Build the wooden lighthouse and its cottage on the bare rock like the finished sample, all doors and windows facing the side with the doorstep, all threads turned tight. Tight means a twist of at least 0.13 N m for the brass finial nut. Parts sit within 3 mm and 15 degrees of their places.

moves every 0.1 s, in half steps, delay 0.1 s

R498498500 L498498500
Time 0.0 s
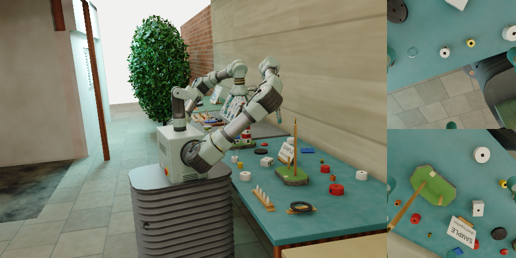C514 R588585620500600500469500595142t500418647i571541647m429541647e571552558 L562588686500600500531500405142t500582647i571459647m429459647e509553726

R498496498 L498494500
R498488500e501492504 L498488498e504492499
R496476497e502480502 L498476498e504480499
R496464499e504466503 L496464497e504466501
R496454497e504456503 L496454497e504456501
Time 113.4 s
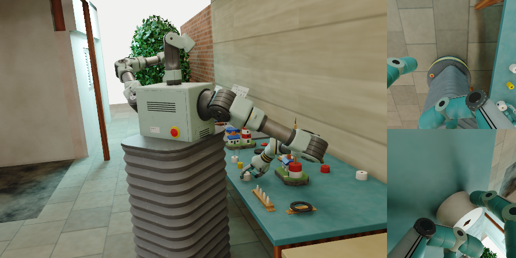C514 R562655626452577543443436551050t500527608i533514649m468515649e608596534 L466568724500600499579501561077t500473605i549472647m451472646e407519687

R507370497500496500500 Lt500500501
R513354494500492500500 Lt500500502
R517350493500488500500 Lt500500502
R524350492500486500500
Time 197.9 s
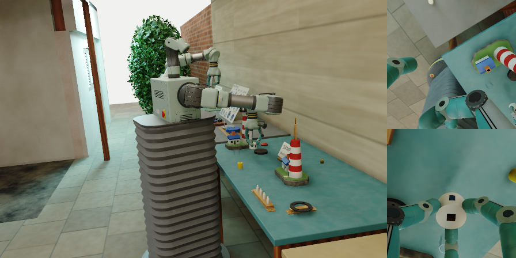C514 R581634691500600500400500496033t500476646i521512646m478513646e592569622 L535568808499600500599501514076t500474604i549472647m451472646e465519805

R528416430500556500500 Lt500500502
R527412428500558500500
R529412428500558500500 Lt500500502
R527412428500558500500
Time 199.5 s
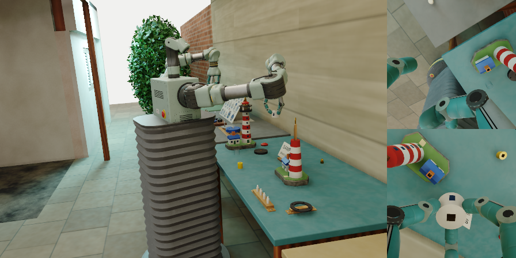C514 R604579639500600501483499599033t500476646i521512646m478513646e579541576 L535568808499600500599501514076t500474607i549472647m451472646e465519805

R538452405500558500500 Lt500500498
R539458403500558500500 Lt500500497
R539464403500556500500
R537476408498554501500e472480470
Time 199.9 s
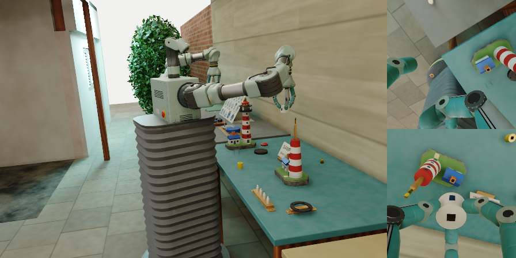C514 R610572625500600501514499599033t500476646i521512646m478513646e573538568 L535568808499600500599501514077t500473604i549472647m451472646e465519805

R529502428498542501500
R520524450499530498500
R509528473499516498500 Lt500500501
hold
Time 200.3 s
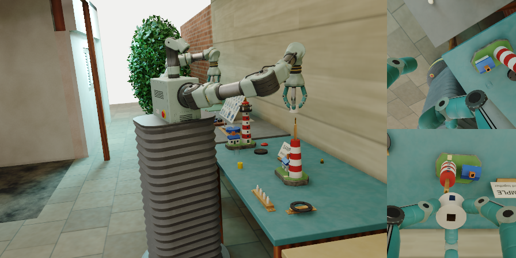C514 R615574612500600501539499592033t500476646i521512646m478513646e570539563 L535568808499600500599501514077t500473604i549472647m451472646e465519804

Lt500500502
Lt500500502
Lt500500502
hold
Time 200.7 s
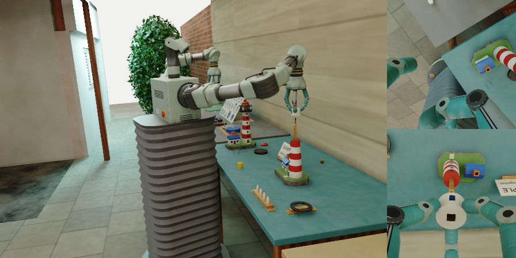C514 R616575612500600500539500592033t500476646i521512646m478513646e570539563 L535568808499600500599501514077t500473607i549472647m451472646e465519804

Lt500500498
R496498501 Lt500500497
hold
hold
R496498501
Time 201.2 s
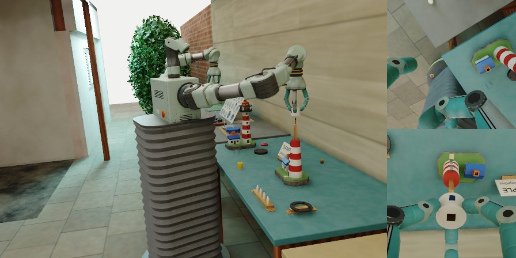C514 R615575612500600500539500592033t500476646i521512646m478513646e570539563 L535568808499600500599501514077t500473604i549472647m451472646e465519804

hold
Rt499511496i490494496 Lt500500501
hold
R497504499 Lt500500502
R497516499496500499500 Lt500500502
R497530499 Lt500500502
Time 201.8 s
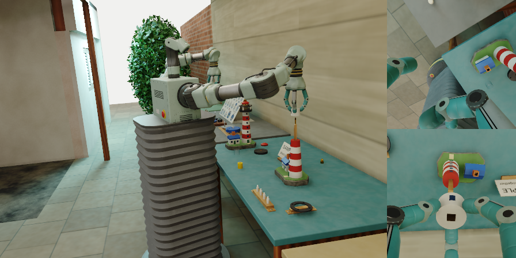C514 R615576612500600500539500592033t500476646i521512646m478513646e570540563 L535568808499600500599501514077t500473606i549472647m451472646e465519804

R497538499
R497540499 Lt500500498
R497540499 Lt500501497
R497542499
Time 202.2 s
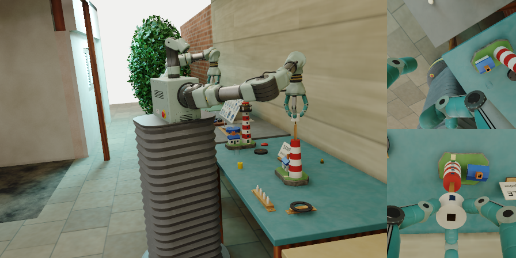C514 R615583612500600498539502592033t500476646i521512646m478513646e570543562 L535568808499600500599501514077t500473605i549472647m451472646e465519804

R497544499
R497556499
R497576499
R497584499 Lt500499501
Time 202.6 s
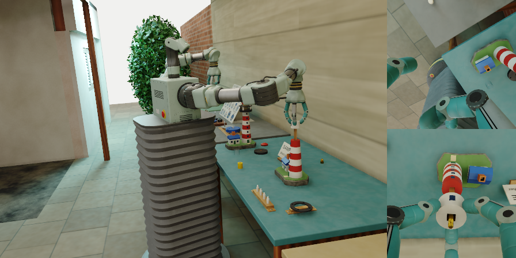C514 R615593612500600498539502592033t500476646i521512646m478513646e569548561 L535568808499600500599501514076t500474604i549472647m451472646e465519804

R497576499
R497552499 Lt500499501
R496526501 Lt500500502
R496508501 Lt500500501
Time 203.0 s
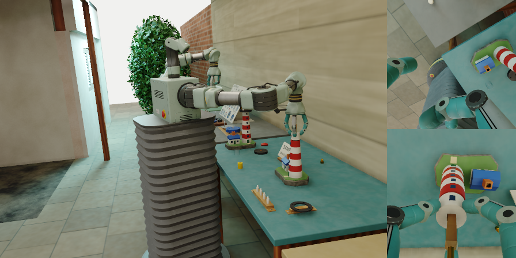C514 R615604612500600498539502592033t500476646i521512646m478513646e568553560 L535568808499600500599501514077t500473606i549472647m451472646e465519804

Lt500501498
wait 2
Rt500506498i495497498m506495498 Lt500500499
Rt500500501i499500500m501500500
Rt500498500i501501500m499501500
Rt500497500i502501500m498501500 Lt500500501
Rt500497499i503502500m497502500
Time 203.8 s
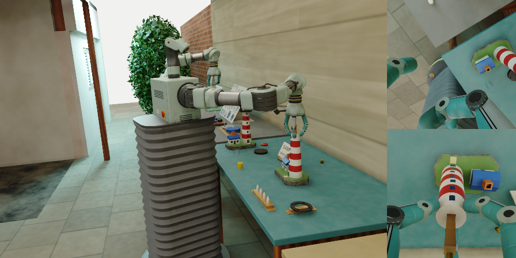C514 R615605612500600498539501592037t500473647i522513646m476514646e568553560 L535568808499600500599501514076t500474603i549472647m451472646e465519804

Rt500492500i508504500m493504500 Lt500500502
Rt500484500i514508500m486508500
Rt500478500i520511500m480511500 Lt500500502
Rt500477500i521512500m479512500 Lt500500502
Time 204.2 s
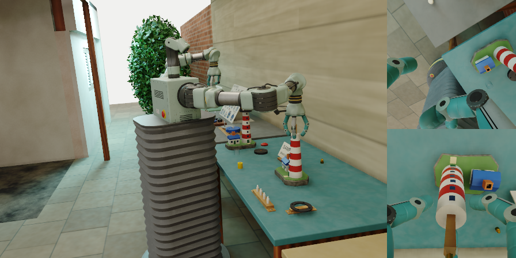C514 R615605612500600498539501592074t500454647i538522646m460523647e568553560 L535568808499600500599501514076t500474606i549472647m451472646e465519804

Rm486508500
Lt500500497
hold
Rt500499500i502501500
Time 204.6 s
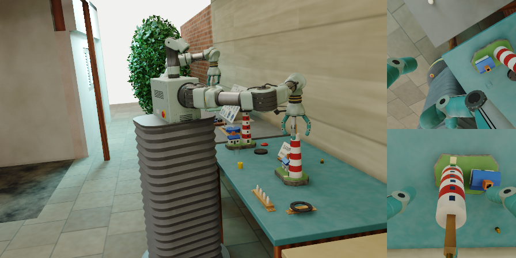C514 R615605612500600498539501592098t500443647i549528646m450529647e568553560 L535568808499600500599501514076t500474604i549472647m451472646e465519804

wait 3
Lt500500501
hold
R497478499 Lt500500502
R497442499
R498400501 Lt500500502
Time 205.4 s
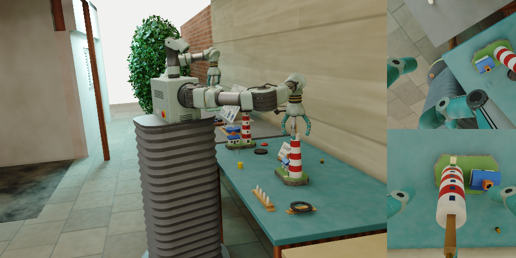C514 R615603612500600498539501592099t500442647i550529646m450529647e568552560 L535568808499600500599501514076t500474605i549472647m451472646e465519804

R498370501 Lt500500502
R498362505500498500500
R494372513500496500500 Lt500500497
R492410535500492500500
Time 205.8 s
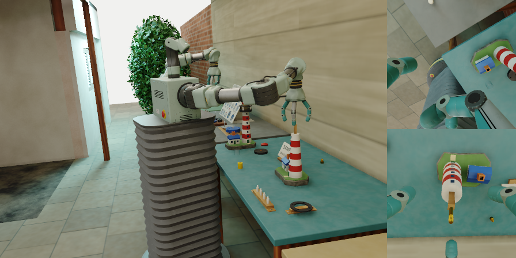C514 R615582612500600499539501592099t500442647i550529646m450529647e570542563 L535568808499600500599501514076t500474607i549472647m451472646e465519804

R488460562498486501500
R485508588498480501500
R483544606501476502500
R482564615500474500500
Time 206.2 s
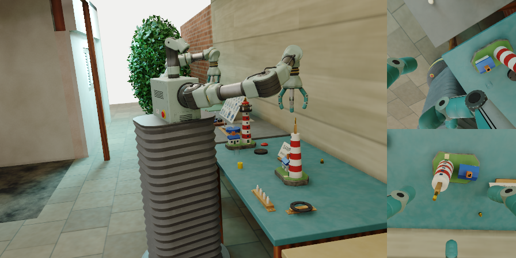C514 R614576623500600498530502595099t500442647i550529646m450529647e576540571 L535568808499600500599501514076t500474604i549472647m451472646e465519804

R480572620502474499500 Lt500500501
R478572621502474499500e548536578
R478572621503474501500 Lt500500501
R479572618503474501500 Lt500500502
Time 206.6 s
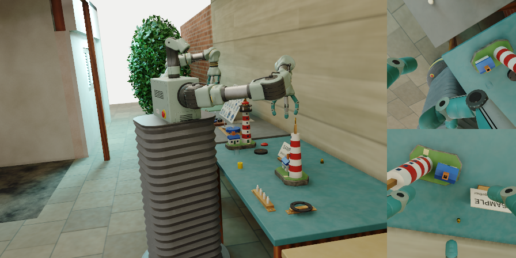C514 R611588644500600498515502599099t500442647i550529646m450529647e584546584 L535568808499600500599501514076t500474604i549472647m451472646e465519804

R479572618502474499500
R479572618502474499500
R480572620502474499500 Lt500500498
R482572619502474499500 Lt500500497
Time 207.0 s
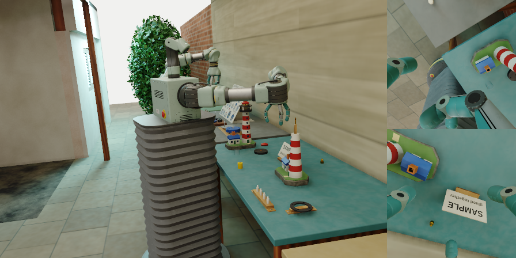C514 R607603668500600499497501600099t500442647i550529646m450529647e590554601 L535568808499600500599501514076t500474606i549472647m451472646e465519804

R481572618502474499500
R481572618502474499500
R479572618502474499500
R479570618502474499500 Lt500500501
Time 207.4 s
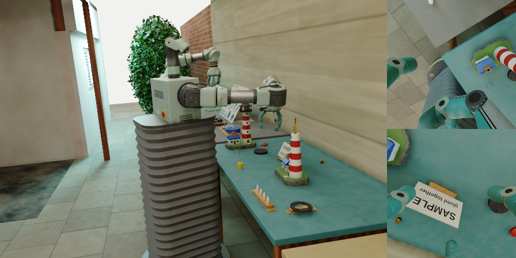C514 R604616690500600499481501598099t500442647i550529646m450529647e592562620 L535568808499600500599501514076t500474603i549472647m451472646e465519804

R481572618502474499500
R481572618502474499500 Lt500500501
R481572618502472499500 Lt500500502
R481572616502474499500
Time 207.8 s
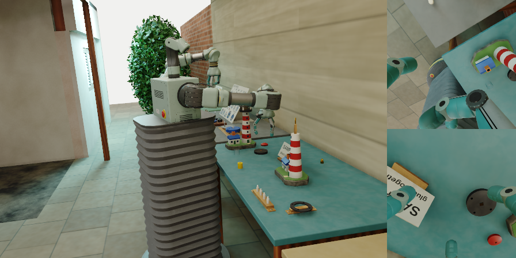C514 R601629711500600499466501594099t500442647i550529646m450529647e589569641 L535568808499600500599501514076t500474605i549472647m451472646e465519805

R481574611502474499500 Lt500500502
R484578591502480499500
R490578559502486499500 Lt500500498
R495566527 Lt500500497
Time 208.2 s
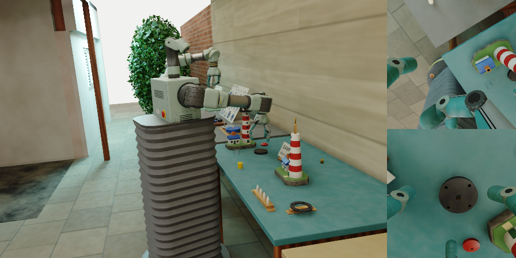C514 R598643728500600499454501589099t500442647i550529646m450529647e582576660 L535568808500600500599501514076t500474606i549472647m451472646e465519804

R498538507
hold
hold
Lt500500501
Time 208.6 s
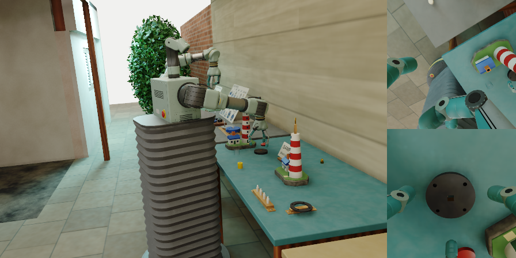C514 R598648730500600500453500588099t500442647i550529646m450529647e580579662 L535568808499600500599501514076t500474604i549472647m451472646e465519804

hold
Lt500500501
Lt500500502
R500496494 Lt500500502
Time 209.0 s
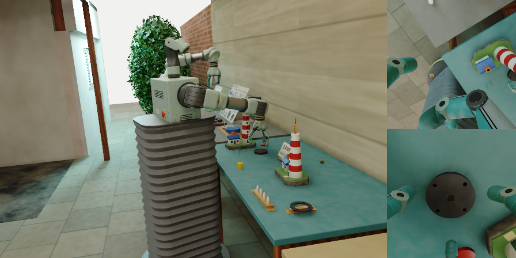C514 R598648730500600500453500588099t500442647i550529646m450529647e580579661 L535568808500600500599501514077t500473605i549472647m451472646e465519804

Lt500500502
hold
Lt500500498
Lt500500497
hold
R497502497
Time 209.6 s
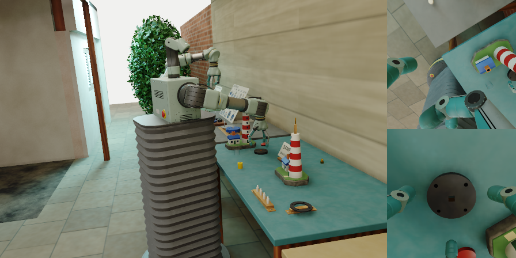C514 R598648729500600500453500588099t500442647i550529646m450529647e580579661 L535568808499600500599501514077t500473604i549472647m451472646e465519804

R497524497
R497550497
R497562497 Lt500500501
R499556496
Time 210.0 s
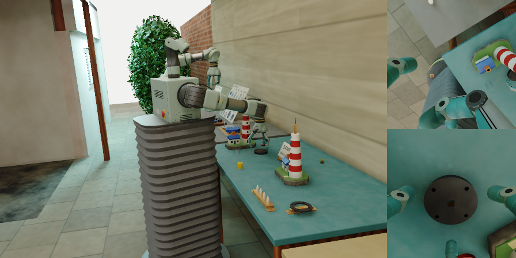C514 R598655729500600500453500588099t500442647i550529646m450529647e578583662 L535568808500600500599501514077t500473604i549472647m451472646e465519804

R499536496 Lt500500502
Lt500500502
Lt500500502
hold
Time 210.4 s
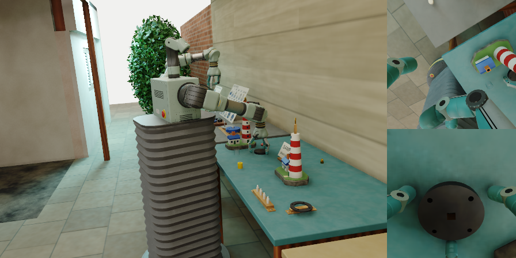C514 R598660729500600500453500588099t500442647i550529646m450529647e577586663 L535568808500600500599501514077t500473607i549472647m451472646e465519804

Lt500500498
Rt500505500i496498500m504498500 Lt500500497
Rt500506500i495497500
Rt500505500m504498500
Ri495497500m504497500
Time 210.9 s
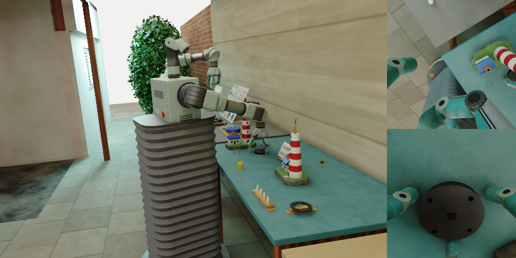C514 R598660729500600500453500588090t500448647i546526646m454527647e577586663 L535568808500600500599501514077t500473604i549472647m451472646e465519804

Ri495497500m504497500
Rt500501500m504497500 Lt500500501
Rt500504500i495498500m504498500
Rt500504500i496498500m504498500 Lt500500502
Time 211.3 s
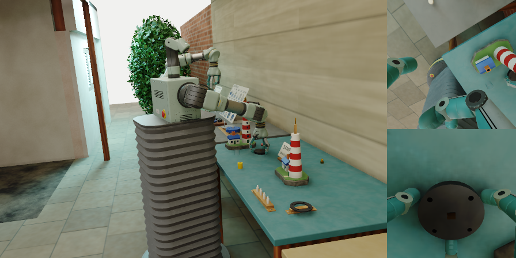C514 R598660729500600500453500588082t500450647i541524646m457524647e577586663 L535568808499600500599501514077t500473605i549472647m451472646e465519804

Rt500505500i499500500m500501500 Lt500500502
Rt500505500m500501500 Lt500500502
Rt500504499i494497499m506497499
Rt500507499i488493498m513492498 Lt500500498
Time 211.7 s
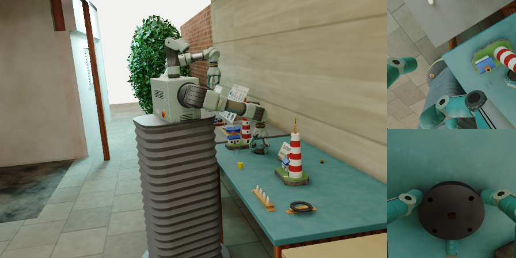C514 R598660729500600500453500588079t500453646i541524646m458524646e577586663 L535568808499600500599501514077t500473607i549472647m451472646e465519804

R497492499t500510498i483490497m517489497 Lt500501497
R497466499m516491497
R499432496500498500500
R501394485500496500500i485492497
R502368470500494500500
